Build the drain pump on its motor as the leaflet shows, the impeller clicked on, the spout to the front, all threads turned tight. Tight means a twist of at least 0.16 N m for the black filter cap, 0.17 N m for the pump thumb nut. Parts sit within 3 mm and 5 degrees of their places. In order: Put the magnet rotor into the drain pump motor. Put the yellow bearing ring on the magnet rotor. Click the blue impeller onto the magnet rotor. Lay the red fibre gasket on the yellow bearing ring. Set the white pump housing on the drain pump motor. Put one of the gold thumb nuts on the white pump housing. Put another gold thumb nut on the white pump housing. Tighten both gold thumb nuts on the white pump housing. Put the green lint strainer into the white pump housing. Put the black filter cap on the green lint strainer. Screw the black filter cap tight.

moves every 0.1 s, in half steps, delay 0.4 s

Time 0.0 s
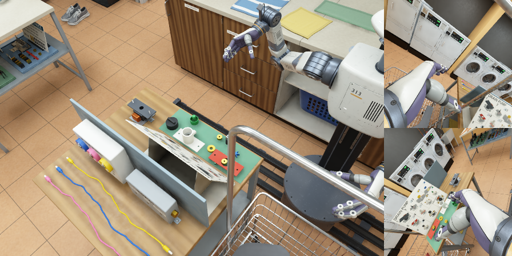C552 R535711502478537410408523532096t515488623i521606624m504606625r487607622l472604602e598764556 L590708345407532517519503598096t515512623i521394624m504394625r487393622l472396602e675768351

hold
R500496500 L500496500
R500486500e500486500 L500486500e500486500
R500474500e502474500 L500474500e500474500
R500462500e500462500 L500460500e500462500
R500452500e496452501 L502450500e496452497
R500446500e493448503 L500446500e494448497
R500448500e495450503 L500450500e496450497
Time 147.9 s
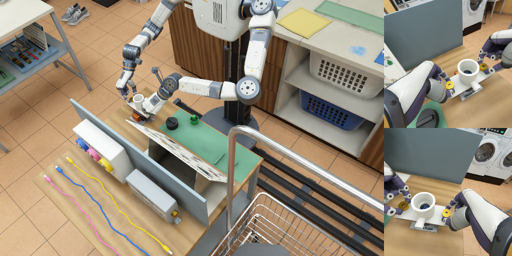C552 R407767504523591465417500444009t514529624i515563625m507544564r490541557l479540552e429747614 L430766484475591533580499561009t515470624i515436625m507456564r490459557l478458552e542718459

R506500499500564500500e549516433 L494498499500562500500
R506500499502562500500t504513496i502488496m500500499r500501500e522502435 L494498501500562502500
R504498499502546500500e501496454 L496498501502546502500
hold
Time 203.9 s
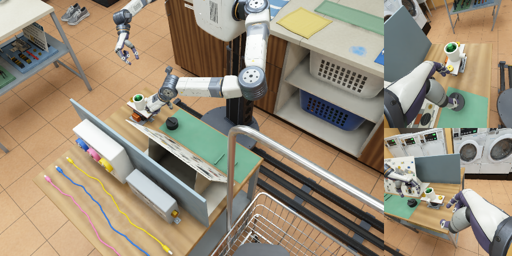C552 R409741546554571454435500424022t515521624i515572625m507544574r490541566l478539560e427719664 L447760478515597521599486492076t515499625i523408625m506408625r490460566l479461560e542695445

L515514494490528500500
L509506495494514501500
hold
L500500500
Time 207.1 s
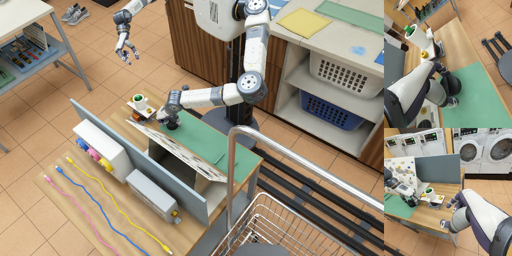C552 R409741546554571454435500424022t515521624i515572625m507544574r490541566l478539560e427719664 L456780474518598496586483452067t515496625i523414625m506414625r490460566l479461560e542702447

Lt500501500i500505500m500505500
Lt500496500i500501500m500502500r500500499
Lt500489500i500503500m500504499r500500497l500500498
Lt501480498i499506499m500506498
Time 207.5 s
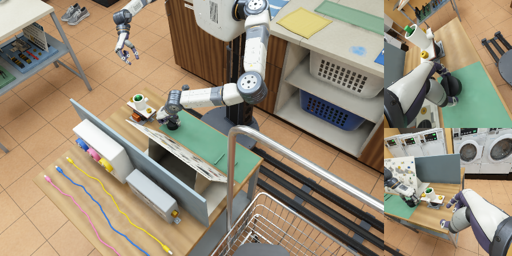C552 R409741546554571454435500424022t515521624i515572625m507544574r490541566l478539560e427719664 L456780474518598496586483452058t515493625i523420625m506420626r490460566l479461560e542702447

Li499507499m500507498r500500497l500500497
Lt501482498i499510499m500510498r500500497
Li499511498m500511497l501500498
L498484500t500483498r500500497l501499498
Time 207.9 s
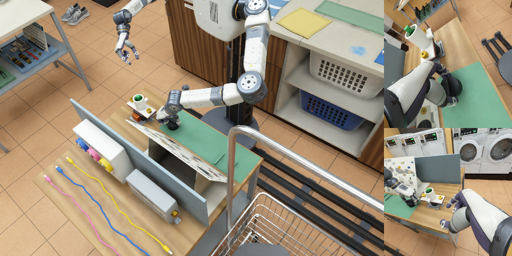C552 R409741546554571454435500424022t515521624i515572625m507544574r490541566l478539560e427719664 L456780474518598496586483452056t515493625i524422626m506422626r490460566l479461560e542702447

L498454502r500500497l501499498e503474492
L491424503500488500500e504458488
L487406506500466498500t501481498i499509499r499499497l500500498e504452488
L480400509502446498500e502452490
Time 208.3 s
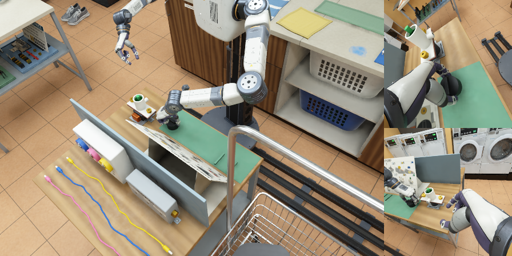C552 R409741546554571454435500424022t515521624i515572625m507544574r490541566l478539560e427719664 L456780474518598496586483452053t516490624i524422626m506422626r491460562l479460556e542702447

L476400510500438500500m500509498l500500498
L472408512500436500500
L470418513500436500500i499510499r500499499l500499498
L472438514500436500500
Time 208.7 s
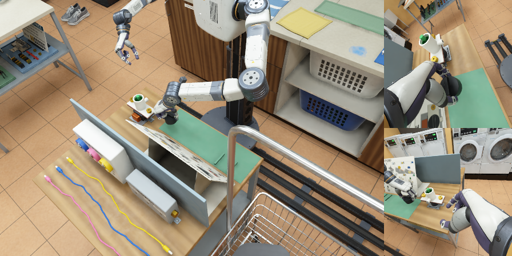C552 R409741546554571454435500424022t515521624i515572625m507544574r490541566l478539560e427719664 L454767475518598498590482460053t515490624i524423625m506423625r491460559l479460554e543695445

L474458512500436500500
L476474512500436500500r500498499
L478486513500436500500e456490509
L476492512500436500500
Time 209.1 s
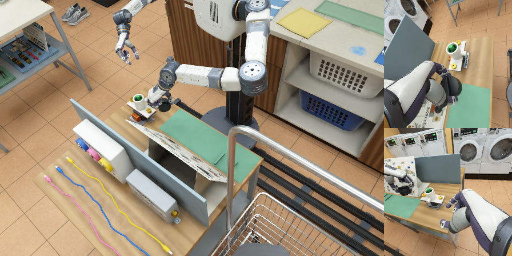C552 R409741546554571454435500424022t515521624i515572625m507544574r490541566l478539560e427719664 L449748478517598506598483503053t515490624i524422625m506422625r490459557l479459552e541687444

L474496512500436498500
L476500512500436498500
L476502512500436500500
L476502512500436500500e441504527
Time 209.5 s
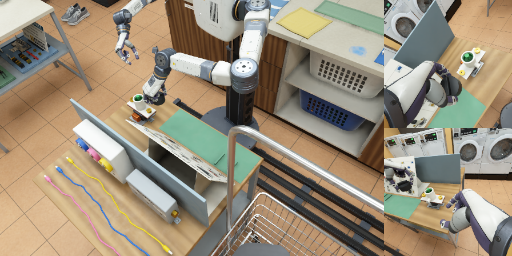C552 R409741546554571454435500424022t515521624i515572625m507544574r490541566l478539560e427719664 L444742480513598513587483546053t515490624i524423626m506422625r490457556l478459551e533685446

L475500514500436500500e438500531
L475498514500436500500
L475500514500438500500
L475500514500438500500e443508540
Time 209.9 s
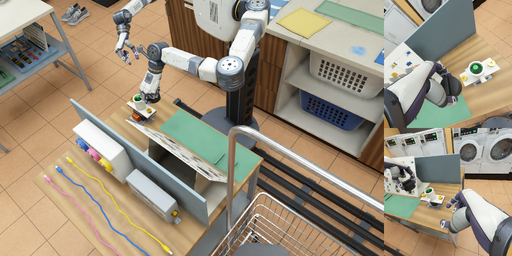C552 R409741546554571454435500424022t515521624i515572625m507544574r490541566l478539560e427719664 L438741483506598517558482580053t515490624i524423626m506422625r490457556l478459551e521685450

L475500514500436500500e441486541
L478500513500436500500e443470542
L478498513498438500500e445468544
L478496513500438498500e453468543
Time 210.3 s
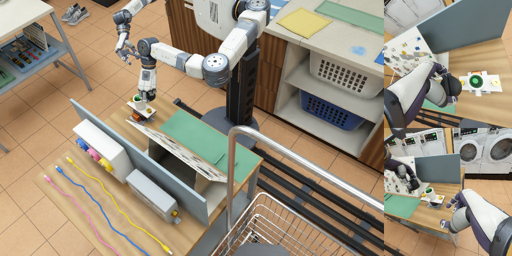C552 R409741546554571454435500424022t515521624i515572625m507544574r490541566l478539560e427719664 L433741486498598519517482597053t515490624i524423626m506422625r490457556l478459551e509687457

L473496514500436500500e450478549
L473494514500436500500e451478551
L475498516500438500500e458494550
L475494514500440500500e462500549
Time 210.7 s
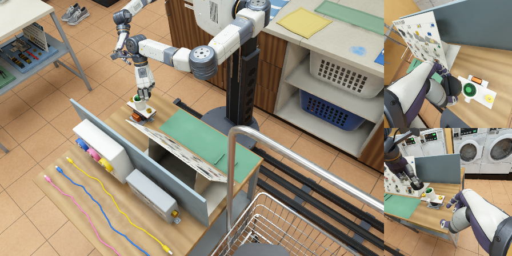C552 R409741546554571454435500424022t515521624i515572625m507544574r490541566l478539560e427719664 L428741489490598515473482595053t515490624i524423626m506422625r490457556l478459551e498683465

L482502511500444500500
L487506508500456500500
L489518506500474500500
L491520505500490500500
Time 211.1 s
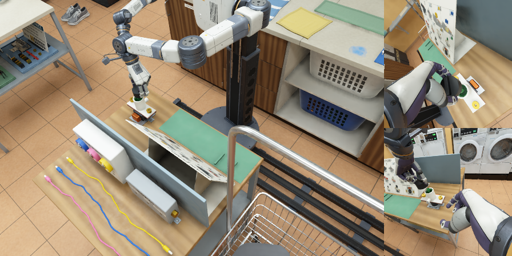C552 R409741546554571454435500424022t515521624i515572625m507544574r490541566l478539560e427719664 L422740491485598510434482573053t515490624i524423626m506422625r490457556l478459551e488678476

L496512501
hold
hold
hold
